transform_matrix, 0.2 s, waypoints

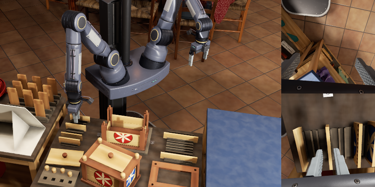R 154 -465 85, 0 1 -100, 66 -75 0, 21. L 332 239 282, 0 0 -100, 0 100 0, 110. Base. Camera 1396 -1118 1350, -59 52 -62, 63 77 4
right matrix: 0.752 0.659 0.000 0.154 0.659 -0.752 0.007 -0.465 0.005 -0.005 -1.000 0.085; gripper: 0.021
left matrix: -1.000 0.000 -0.003 0.332 0.000 1.000 -0.003 0.239 0.003 -0.003 -1.000 0.282; gripper: 0.110
base: 0.000 0.000 0.000

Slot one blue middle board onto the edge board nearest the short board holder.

right matrix: 0.751 0.660 -0.001 0.149 0.660 -0.751 0.003 -0.471 0.001 -0.003 -1.000 0.079
left matrix: -1.000 0.000 -0.002 0.332 0.000 1.000 -0.003 0.240 0.002 -0.003 -1.000 0.282
base: 0.000 0.000 0.001
